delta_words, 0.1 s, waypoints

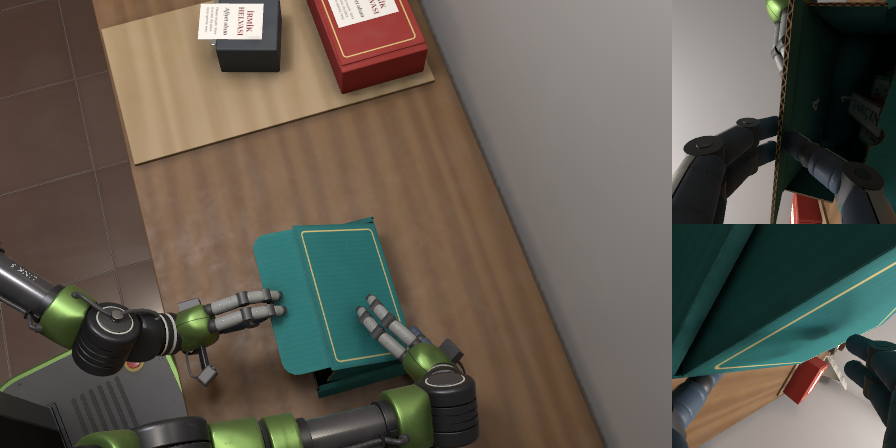R 86 1103 260, -43 54 72, -65 -74 16, 99, tips 0 -59 145, 12 58 146, -12 58 146. L -90 1045 269, 96 -1 28, 1 100 1, 0, tips 0 6 144, 12 -9 146, -12 -9 146. Base. Camera 1208, 0 94 35, 100 0 0

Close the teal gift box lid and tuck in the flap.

R left 10 near 4 tipright 1 open 1t500500500i500500500m500500500 L right 2 down 8 tipaway 1 tipright 4t500495499i500508497m500506497 B500500500
